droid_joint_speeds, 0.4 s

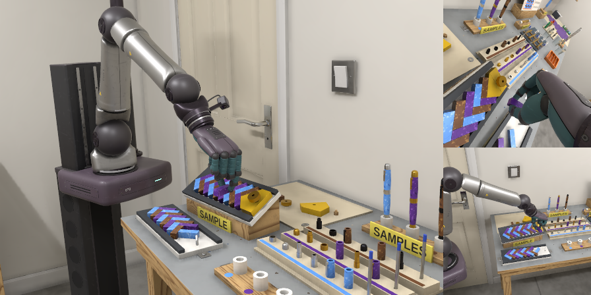R joints 16 21 3 97 9 27 -16, 596 -95 985, -1 0 -100, 100 -8 -1, 3, tips 15 34 124, 16 59 125, 7 45 63, -10 42 56, -22 42 51. Torso joints 610. Base. Camera 1246 -856 1295, -64 74 -22, 76 65 -4

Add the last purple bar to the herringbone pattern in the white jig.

[0.96, 0.32, 0.66, -0.04, 0.51, 0.21, -1.54, 1.00, 0.000, 0.000, 0.000, 0.000, 0.000, 0.000, 0.000, 0.000, 0.000, 0.000, 0.000, 0.000, 0.000, 0.000, 0.000, 0.000, 0.000, 0.000, 0.000]
